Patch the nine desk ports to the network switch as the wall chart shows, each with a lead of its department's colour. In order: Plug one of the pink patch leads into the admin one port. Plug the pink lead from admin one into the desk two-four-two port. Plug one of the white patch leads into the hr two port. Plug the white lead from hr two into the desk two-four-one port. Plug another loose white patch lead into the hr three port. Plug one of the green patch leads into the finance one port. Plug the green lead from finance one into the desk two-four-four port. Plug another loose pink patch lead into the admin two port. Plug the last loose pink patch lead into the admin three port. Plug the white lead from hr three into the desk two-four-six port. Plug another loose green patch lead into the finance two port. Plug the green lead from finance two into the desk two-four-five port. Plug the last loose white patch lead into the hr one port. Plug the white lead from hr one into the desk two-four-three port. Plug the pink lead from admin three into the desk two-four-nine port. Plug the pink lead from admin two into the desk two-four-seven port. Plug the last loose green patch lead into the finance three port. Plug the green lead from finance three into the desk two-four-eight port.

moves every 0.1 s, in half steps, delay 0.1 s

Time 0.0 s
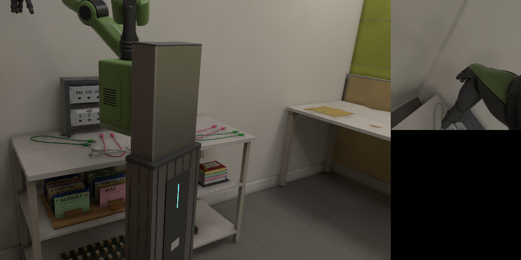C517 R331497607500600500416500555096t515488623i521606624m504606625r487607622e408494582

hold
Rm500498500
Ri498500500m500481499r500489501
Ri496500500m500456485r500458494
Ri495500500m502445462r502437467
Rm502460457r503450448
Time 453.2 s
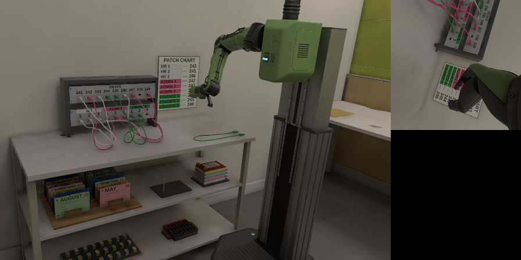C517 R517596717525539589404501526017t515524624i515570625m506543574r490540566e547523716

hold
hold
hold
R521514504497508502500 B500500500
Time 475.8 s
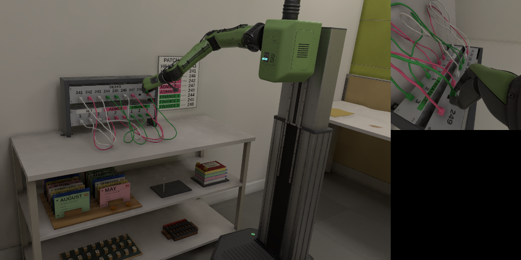C517 R443592708465556575411506454004t515533624i516558626m507545563r490543555e533517710

R478526515485490502500
R486518515492494502500
R492510509
R498504504498498501500
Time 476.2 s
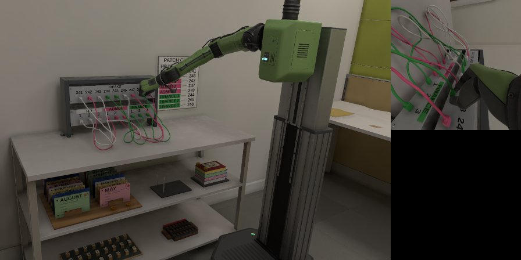C517 R439597710460562568415501448004t515533624i516558626m507545563r490543555e538526711

hold
hold
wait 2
R501500497
hold
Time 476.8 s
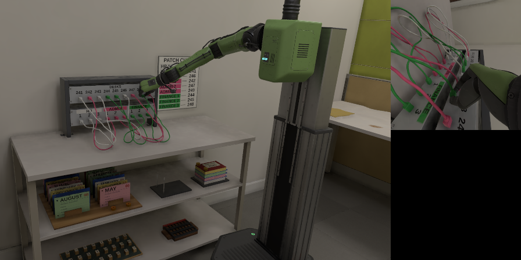C517 R439597711459562567415501448004t515533624i516558626m507545563r490543555e538527711

hold
hold
R499500503497498499500
R499498505
R497498506497496499500
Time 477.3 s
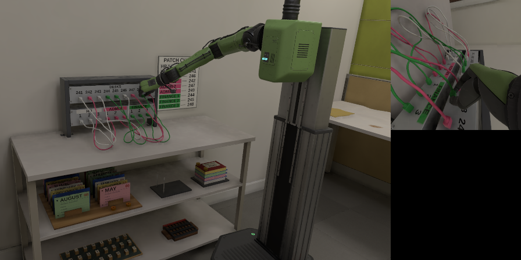C517 R439597711459563566415501447004t515533624i516558626m507545563r490543555e538526711

R496498505496498500500
R498500504497498499500
hold
hold
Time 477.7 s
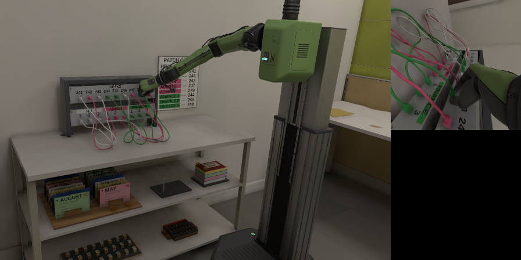C517 R438597712458564564416500446004t515533624i516558626m507545563r490543555e537525711

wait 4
R499498503500502500500
R497498506501502502500
R496498509
R496500509
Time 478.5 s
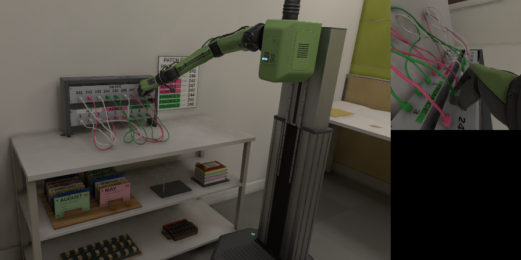C517 R437597713458564565416499446004t515533624i516558626m507545563r490543555e537525711

R496500509
R498500508
R499500507500500500500
R499500505
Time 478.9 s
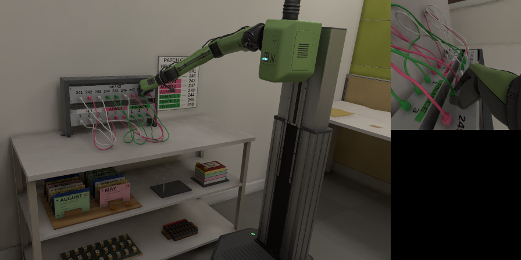C517 R437597714458564564416499446004t516533624i516558626m507545563r490543555e538526711

hold
hold
Rt503524491i504477490
Rt505533485i507468483
Rt505534483i507466481
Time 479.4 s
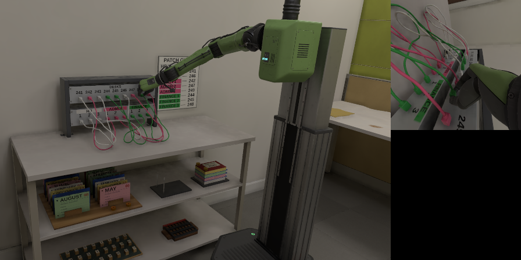C517 R437597714458564564416499446003t516533624i516558626m507545563r490543555e538526711

Rt505535483
Ri508465481
hold
hold
R498500513
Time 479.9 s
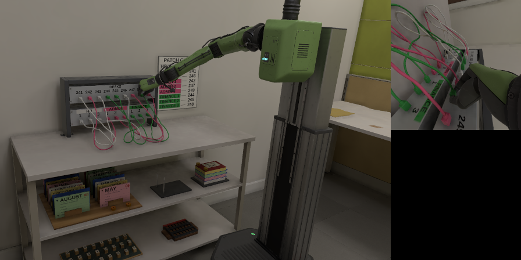C517 R437597714458564564416499446003t516534624i516558626m507545563r490543555e538526711

R496500521500500500500
R493502525501500502500
R494502526
R494502533501500502500
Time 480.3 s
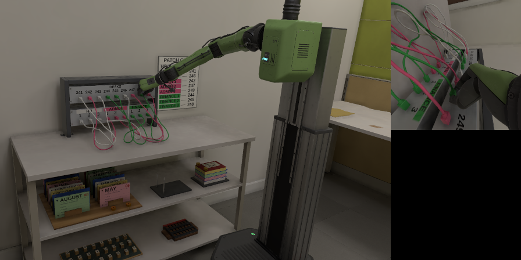C517 R436597715456564564417498445002t517534624i516558626m507545563r490543555e538528711

R491502537
R492504534t501533484i507464480
R496504530
hold
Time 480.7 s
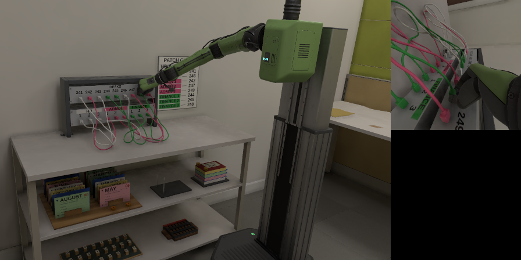C517 R435597717455564563418498443002t519534624i516558626m507545563r490543555e538528711

hold
hold
hold
R499504510t500521492i503477490
R501504495t500504499i500496499
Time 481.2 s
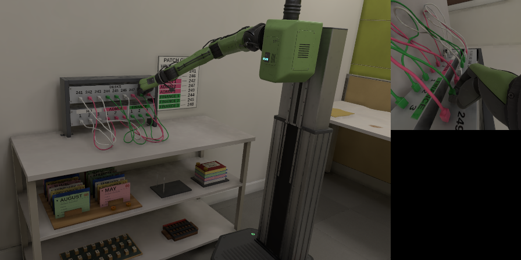C517 R435597717455564563418498443002t519535624i517558626m507545563r490543555e538528711

R501504495t500499500i499501500
Rt500498500i499502500
R502502496t501497500i500503500
Rt500494500i500506499m500500502r500499502
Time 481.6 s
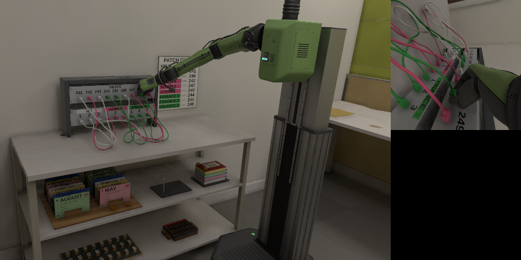C517 R436597717456563564417498445006t518532624i516561626m507545563r490543555e538528711

Rt498495500r500499505
R500498500t497498500i499503499m500499507r500497506
Rm500500506r500498506
R501496497t498499500i499501500m500500506r500499505
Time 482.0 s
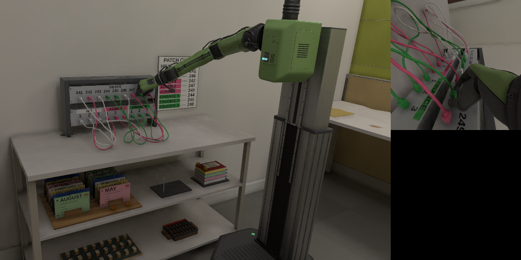C517 R436597716456563564417498445013t517527624i516567625m507544566r490541560e538528711

R508490491502504496500m500500502r500500504
R514482480506508494500t499497500i499502500m500500502
R520476463510510497500i500501500m500500502e470438496
R526472453513512499500t500497500i500502500e469442490
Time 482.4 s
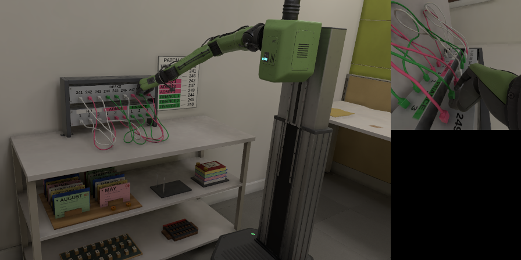C517 R437595714459563566415501447015t515526624i515568625m507544571r490540566e536522711

R537470456525510500500m499500502
R546472464536506495500t500497500i500503500
R551478480545500490500m500499501e494492497
R553484493549496486500t500497500i500503500e503504501
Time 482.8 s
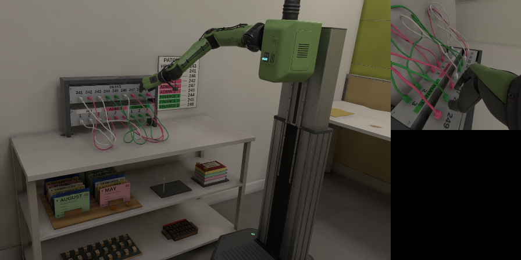C517 R444589706465551579412511454019t515523624i515570625m506544574r490540566e531513709

R559490499549496481500
R563490501549496477500t500497501i500503500
R570494502548496475500
R575498503544496473500t500497500i500503500
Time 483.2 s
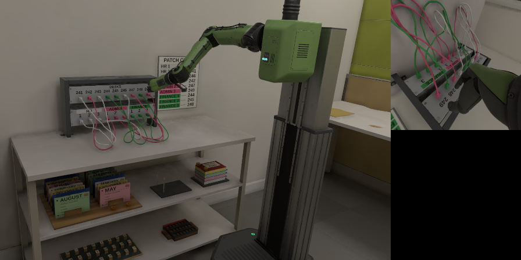C517 R458585705467521592418541461024t515519624i515574625m506543574r490540566e531513710

R584500505545496470500
R592504508541498467500t500497500i500503500
R598506511540500466500
R605508514537502463500t500497500i500503500
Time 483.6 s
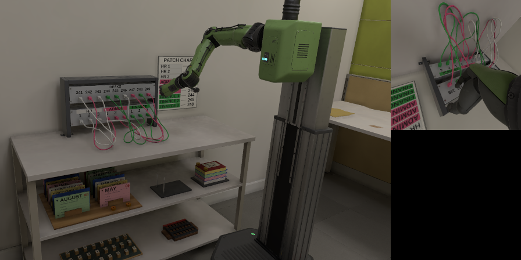C517 R473584706467501594429565474028t515517624i515577625m506543574r490540566e531513710

R613510516535504460500
R618508518532506459500t501497500i500503500
R620508517527508459500
R618506518523510459500t500497500i500503500
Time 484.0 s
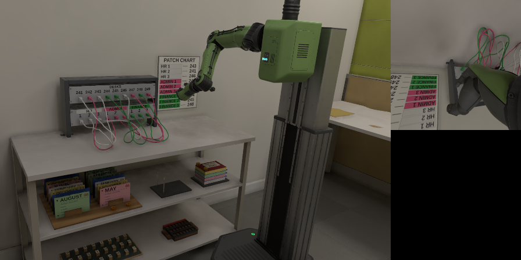C517 R496585708466487593451587494033t515514624i515580625m506543574r490540566e537518713

R606504516517510465500
R589502511513510470500t500497500i500503500
R569502509509508476500
R551502505506506483500
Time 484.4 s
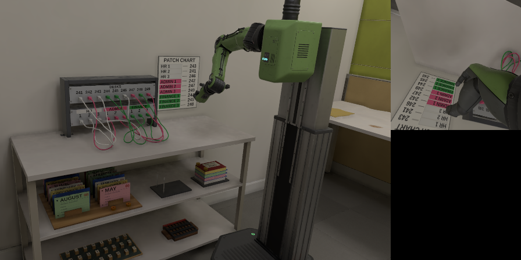C517 R519586711467483593475597509037t515511624i515583625m506543574r490540566e548523716

R529500502502504492500t500499500
R510500501501502497500
hold
hold
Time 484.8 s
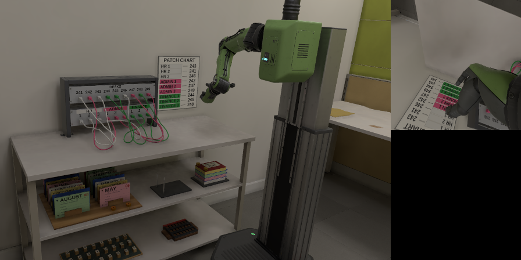C517 R526586712469483593484598512039t515509624i515584625m506543574r490540566e552525717

hold
hold
hold
hold
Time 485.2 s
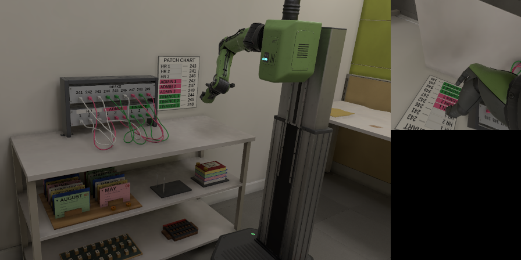C517 R526586712469483593484598512040t515509624i515584625m506543574r490540566e553525717

hold
hold
hold
hold
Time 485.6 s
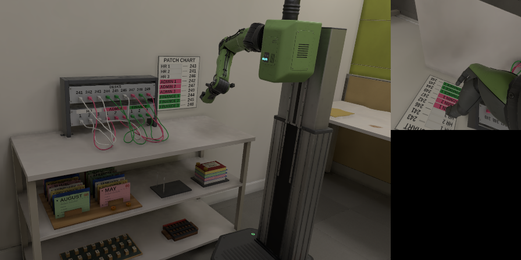C517 R526586712469483593484598512040t515509624i515584625m506543574r490540566e553525717

done
